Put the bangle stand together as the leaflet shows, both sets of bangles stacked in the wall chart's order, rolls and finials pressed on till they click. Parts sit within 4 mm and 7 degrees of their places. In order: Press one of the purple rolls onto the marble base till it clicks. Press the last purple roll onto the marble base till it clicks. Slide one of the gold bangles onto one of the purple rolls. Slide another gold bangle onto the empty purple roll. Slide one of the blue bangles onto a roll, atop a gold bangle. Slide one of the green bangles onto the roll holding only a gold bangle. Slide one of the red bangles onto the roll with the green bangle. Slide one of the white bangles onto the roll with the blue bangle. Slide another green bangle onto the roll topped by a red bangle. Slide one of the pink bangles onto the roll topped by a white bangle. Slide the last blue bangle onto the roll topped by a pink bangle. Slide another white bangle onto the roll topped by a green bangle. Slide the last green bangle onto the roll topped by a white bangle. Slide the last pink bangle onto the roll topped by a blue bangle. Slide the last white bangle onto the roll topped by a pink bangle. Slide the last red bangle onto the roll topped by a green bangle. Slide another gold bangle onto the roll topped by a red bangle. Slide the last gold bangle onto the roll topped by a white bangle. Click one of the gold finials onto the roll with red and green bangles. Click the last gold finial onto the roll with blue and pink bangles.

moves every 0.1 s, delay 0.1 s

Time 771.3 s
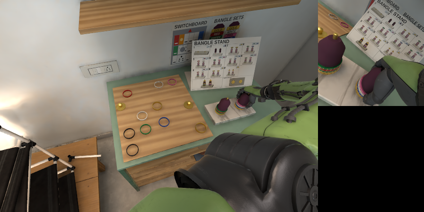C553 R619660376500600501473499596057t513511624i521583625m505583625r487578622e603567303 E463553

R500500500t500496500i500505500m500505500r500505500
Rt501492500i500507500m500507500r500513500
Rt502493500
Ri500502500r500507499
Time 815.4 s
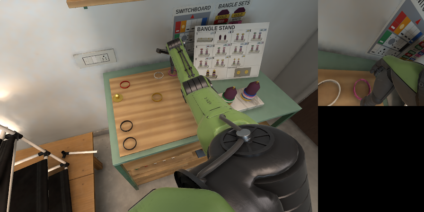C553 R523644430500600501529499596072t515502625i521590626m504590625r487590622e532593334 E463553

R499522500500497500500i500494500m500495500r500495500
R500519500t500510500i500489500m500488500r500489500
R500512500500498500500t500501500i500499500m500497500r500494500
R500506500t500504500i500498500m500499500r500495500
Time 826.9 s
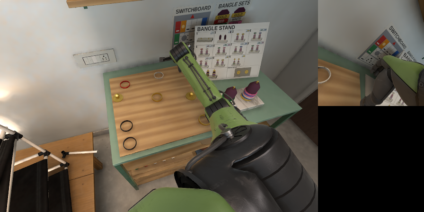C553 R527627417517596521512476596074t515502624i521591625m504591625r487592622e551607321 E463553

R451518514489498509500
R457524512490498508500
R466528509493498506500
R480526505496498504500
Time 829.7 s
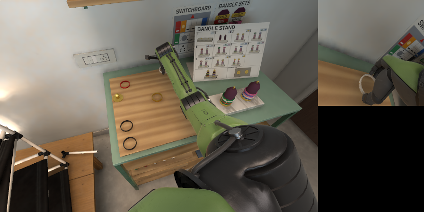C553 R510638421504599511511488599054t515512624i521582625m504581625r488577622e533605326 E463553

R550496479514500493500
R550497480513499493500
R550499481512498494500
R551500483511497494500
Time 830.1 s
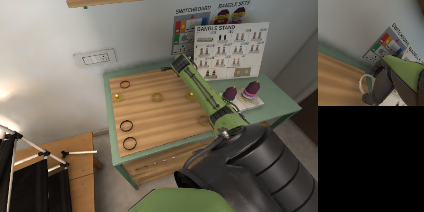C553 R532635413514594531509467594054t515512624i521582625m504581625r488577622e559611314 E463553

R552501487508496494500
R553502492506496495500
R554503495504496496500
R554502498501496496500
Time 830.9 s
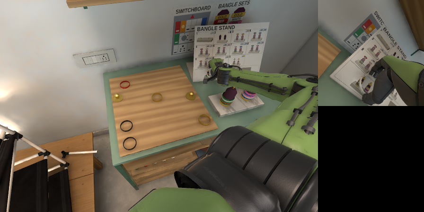C553 R578636410521588542491459591054t515512624i521582625m504581625r488577622e599571308 E463553

R550499509488492497500
R547496507488489497500
R544493500488487497500
R541492493489485497500
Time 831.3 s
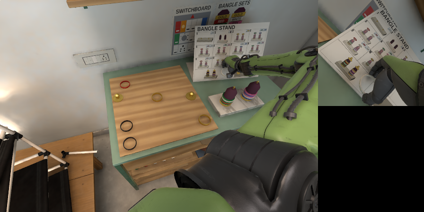C553 R600636412520593530476475594054t515512624i521582625m504581625r488577622e596555315 E463553

R538489486491483497500
R536486481492483497500
R532482480494482497500
R526477479495482498500
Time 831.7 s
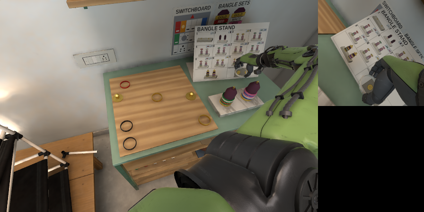C553 R616631406518596522453489587054t515512624i521582625m504581625r488577622e595555316 E463553

R521470478494482499500
R515465475493482500500
R508468471492482502500t499507500
R502475468491483503500
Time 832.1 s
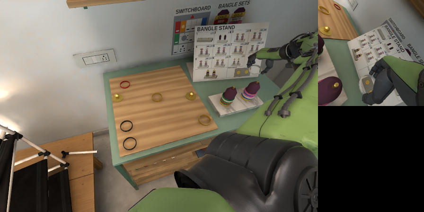C553 R624618396514597518431496572054t515512624i521582625m504581625r488577622e595555316 E463553

R496483466490484505500
R490493467489486506500
R486508472490489507500
R486521479491494506500
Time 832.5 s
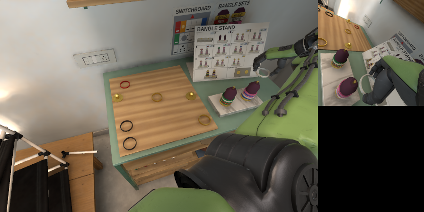C553 R622612382504600507417500555054t514513624i521582625m504581625r488577622e595555317 E463553

R490524488494499504500
R496520495498502502500t502507500
R499512499
R499504500500501500500
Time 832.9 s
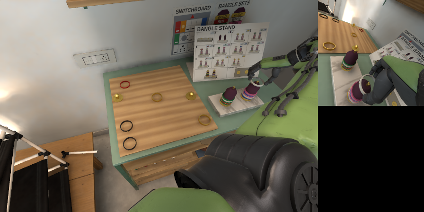C553 R619621377499600501416499554054t514513625i521582625m504581625r488577622e596557314 E463553

hold
hold
R500503499500501500500
R500507499
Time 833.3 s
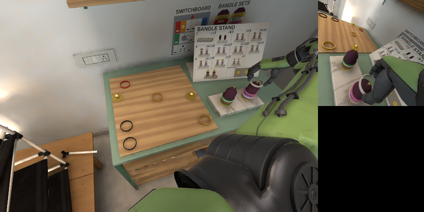C553 R619622377499600501416499555054t515513625i521582625m504581625r488577622e596557314 E463553

R500509499500502500500
R500509500500502500500
R500508500500503500500
R500507500500503500500
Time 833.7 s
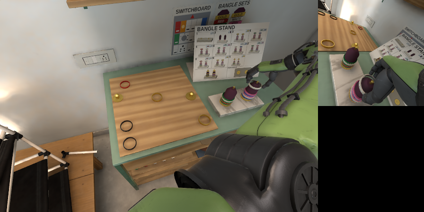C553 R619626377499600501418499557054t515513625i521582625m504581625r488577622e597558313 E463553

R500508499500502500500
R500509500500503500500
R500510500500504500500
R500511500500504500500
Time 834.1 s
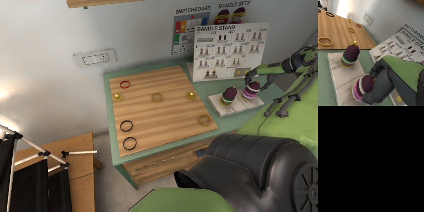C553 R619629377499600500421499561054t515513625i521582625m504581625r488577622e598558312 E463553

R500511500500504500500
R500509500500504500500t500505500i499496500
R500505500t500502500i500499500
Rt500499500i500501500m500501500r500501500
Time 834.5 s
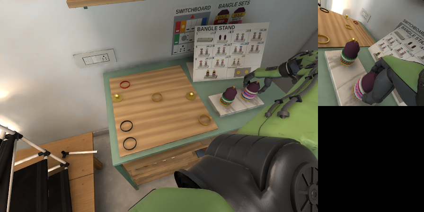C553 R619634377499600500424499565054t515512625i521582625m504581625r488577622e598560311 E463553

Rt500498500i500502500m500503500r500503500
Rt500497500i500503500m500504500r500504500
Rt500496500i500504500m500505500r500505500
Rt500492500i500507500m500507500r500513500
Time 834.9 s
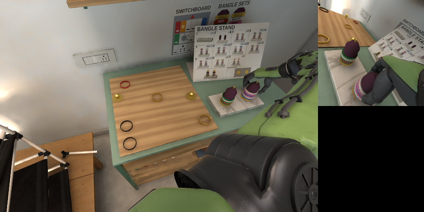C553 R619634377499600500424499565060t515510625i521585625m504585625r488580622e599560311 E463553

Rm500506500r500511500
hold
R500496500500499500500
R500488500500496500500
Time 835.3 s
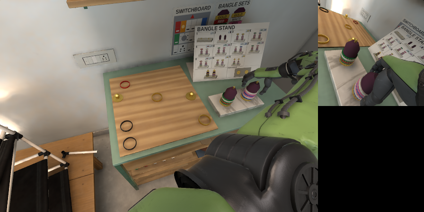C553 R619634377499600500424499565073t515503625i521591626m504591625r487592622e599560311 E463553

R500476500500492500500
R499463500500488500500
R495454502500487501500
R489452506501488502500
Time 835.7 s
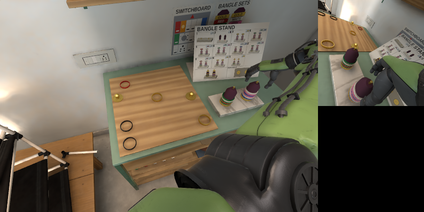C553 R619621377499600501416499554074t515502625i521591626m504591625r487592622e597557314 E463553

R478462513502491504500
R466481521503495506500
R458498525503498508500
R455509525504501508500
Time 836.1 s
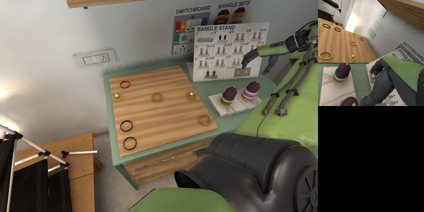C553 R608609384492600504411491544074t515502625i521591626m504591625r487592622e593552319 E463553

R455515524505503508500
R454518522505504508500
R454520519506505508500
R453521517506506507500
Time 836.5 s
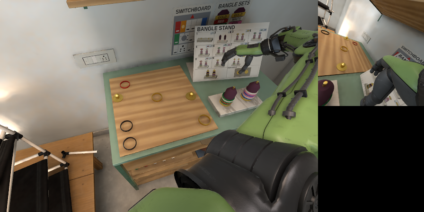C553 R587615394481598511414479547074t515502625i521591626m504591625r487592622e593551318 E463553

R453521515506508507500
R451521512507509507500
R450521509508509506500
R450521506509510506500
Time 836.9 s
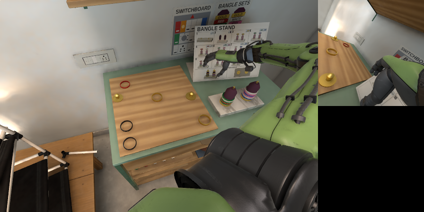C553 R566624400474594522423466554074t515502625i521591626m504591625r487592622e595554316 E463553

R449521502509512506500
R448521497510513505500
R448519493510515504500
R449516490510516504500
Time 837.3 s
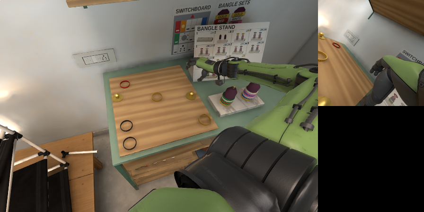C553 R545632401473588539436453561074t515502625i521591626m504591625r487592622e598565310 E463553

R449512489509516504500
R451508491507515503500
R452505494505514502500
R452502497502513501500
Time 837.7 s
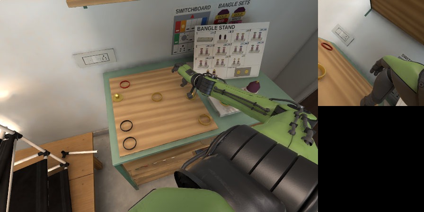C553 R524636398480582554453444568074t515502625i521591626m504591625r487592622e594591302 E463553

R450499501500511501500
R448496504497510500500
R446494506493508498500
R445492507490506497500
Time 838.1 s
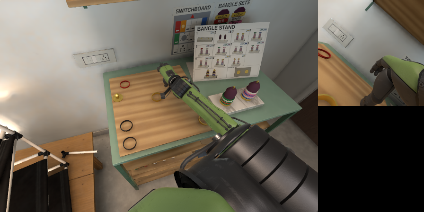C553 R502636398489583555465445576074t515502625i521591626m504591625r487592622e570617299 E463553

R445492509487504498500
R446491510485502498500
R447492509483500497500
R448493509482498497500
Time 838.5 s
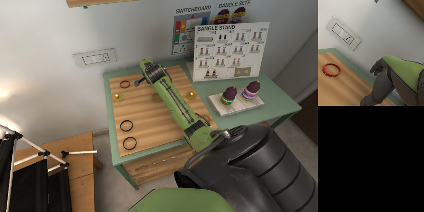C553 R479633402494593537467463587074t515502625i521591626m504591625r487592622e536622306 E463553

R449497508482497497500
R452502506483497498500
R459510504485497498500
R468519502488497498500
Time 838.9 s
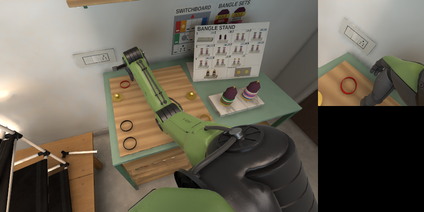C553 R458633404498599511463489592074t515502625i521591626m504591625r487592622e510611317 E463553

R479524501492498499500
R490523500496499499500
R496516500
R499507500
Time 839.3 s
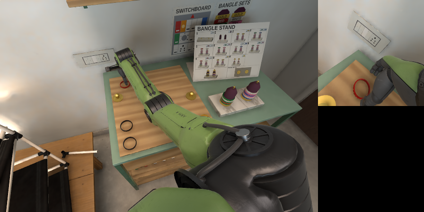C553 R450642403500600500460500592074t515502625i521591626m504591625r487592622e501602321 E463553

hold
hold
hold
R500506500500500500500t500503499i500497500m500497500r500497500
R500512500
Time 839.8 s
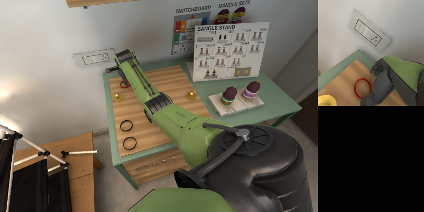C553 R450643403500600501460499592074t515502625i521591626m504591625r487592622e501602320 E463553

R500516500t500501500i500498500m500498500
R499517500t500505500i500495500m500496500r500492500
R499515500500499500500t500508500i500493500m500493500r500493500
R500511500t500502500i500499500m500499500
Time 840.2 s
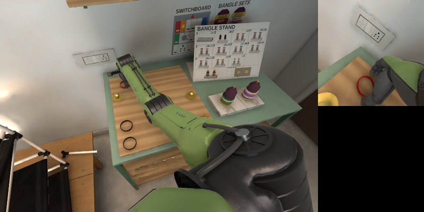C553 R450649404500600500460500591067t515506624i521587625m504588625r488587622e501603320 E463553

R500505500t500506500i500497500m500498500r500496500
Rt500504500i500495500m500495500r500495500
Rt500504500i500495500m500495500
Rt501500500i500501500m500495500
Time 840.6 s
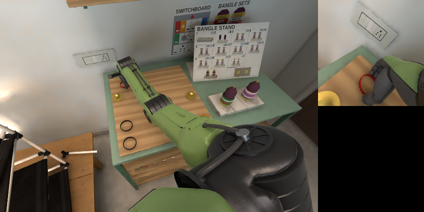C553 R449652404500600500459500591057t515511624i521583626m504583625r488580622e500602321 E463553

Rt500504500i500499500m500501500r500499500
R501498500t501509500i500496500m500500499r500499500
R501491499
R503479500500502500500i500495500m500498500r500499500
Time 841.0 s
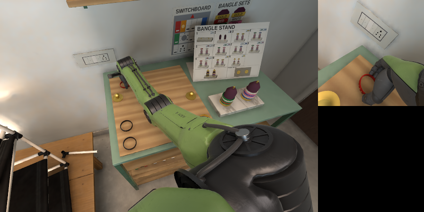C553 R450651404500600500459500591054t515512624i521582626m504581625r488577622e500602320 E463553

R508469499500504501500m500497500r500499500
R522465496499508501500
R536466493498512500500t500506499
R545469491498515500500
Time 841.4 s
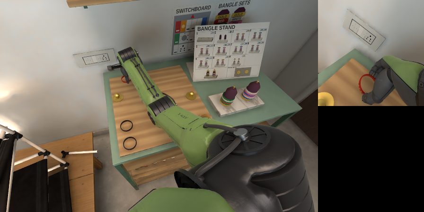C553 R456638402499600500467500594054t515513625i521582626m504581625r488576622e504605320 E463553

R548472489498517500500
R549475487498517500500
R549475485499518500500
R549476484500518499500
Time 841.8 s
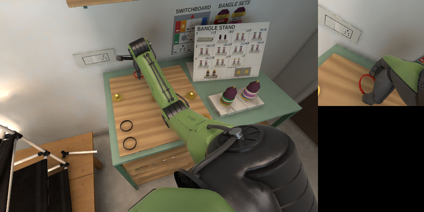C553 R477626397498600498491501600054t515512624i521582626m504581625r488576622e516610320 E463553

R549476483500518499500
R546478483500517498500
R541480484500516498500
R531485488500512498500
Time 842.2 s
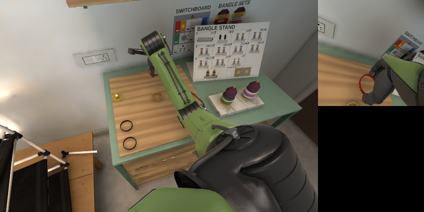C553 R496616390499600500517500599054t515512624i521582626m504581625r488576622e530611320 E463553

R521490492500508499500
R511495496500505499500
hold
R501500500
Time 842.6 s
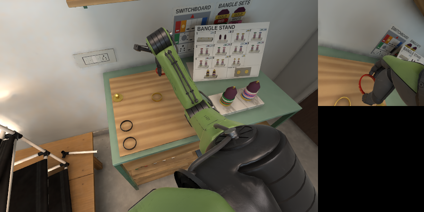C553 R504612387500600501528499596054t515512624i521582626m504581625r488576622e537610321 E463553

hold
hold
B500500493
B500500480
R501500500 B500500464
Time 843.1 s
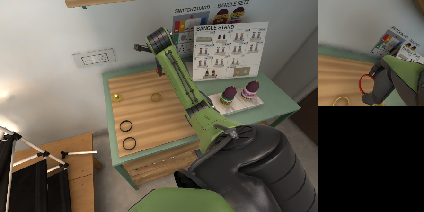C553 R504612387500600501528499596054t515512624i521582626m504581625r488576622e537610321 E463553

B500500450
B500500440
B500500433
R500499500 B500500428
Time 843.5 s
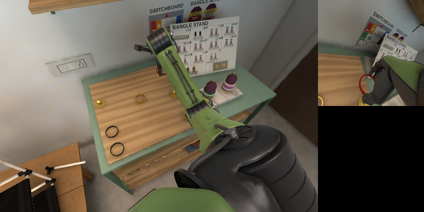C553 R504612387500600501528499596054t515512624i521582626m504581625r488576622e535610322 E463553

R501499500 B500500426
B500500429
B500500434
B500500442
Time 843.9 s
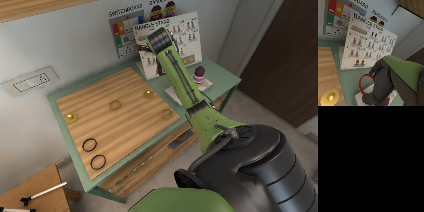C553 R505612387500600501528499596054t515512624i521582626m504581625r488576622e535610322 E463553

R499500499 B500500452
B499500465
R499500500 B499500480
hold
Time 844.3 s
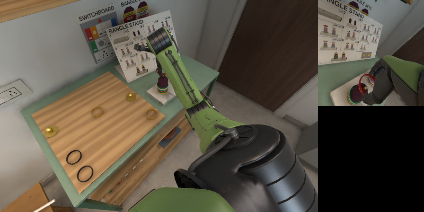C553 R504612387500600501528499596054t515512624i521582626m504581625r488576622e536610321 E463553

R498500500
R499500500
hold
hold
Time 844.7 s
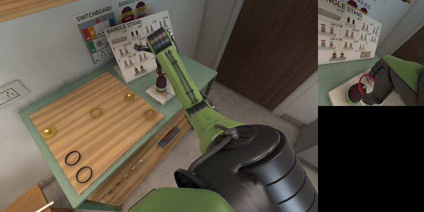C553 R504612387500600501528499596054t515512624i521582626m504581625r488576622e537610321 E463553

hold
hold
R498501500500499500500
R497504499501498500500
R497513499500498500500
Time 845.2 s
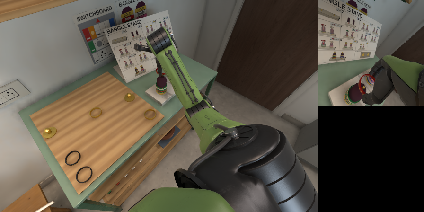C553 R504612387500600501527499596054t515512624i521582626m504581625r488576622e537610321 E463553

R498520500
R499519500
R500514500
hold
